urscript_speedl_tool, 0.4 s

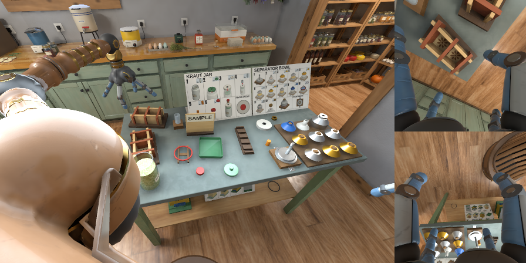R 608 450 145, 0 100 0, -79 0 61, 195, tips 0 -110 179, 109 0 179, 0 109 179, -109 0 179. L -384 504 799, 4 100 0, -4 0 -100, 149, tips 0 84 179, 145 0 159, 0 -84 179, -146 0 158. Base. Head 37 44. Camera 681, 0 70 72, 100 0 0

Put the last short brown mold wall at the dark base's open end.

speedl(in_tool([0.000, 0.000, 0.000, 0.00, 0.00, 0.00]), a=5) # right
rq_move(0) # right
set_thumb([0.000, 0.000, 0.000]) # right
set_index([0.000, 0.000, 0.000]) # right
set_middle([0.000, 0.000, 0.000]) # right
set_ring([0.000, 0.000, 0.000]) # right
speedl(in_tool([0.001, 0.001, -0.020, 0.00, 0.00, 0.00]), a=5) # left
rq_move(61) # left
set_thumb([0.000, 0.000, 0.000]) # left
set_index([-0.003, 0.000, 0.003]) # left
set_middle([0.000, 0.000, 0.000]) # left
set_ring([0.000, 0.000, 0.000]) # left
set_base([0.000, 0.000, 0.000])
set_head([0.00, 0.00])
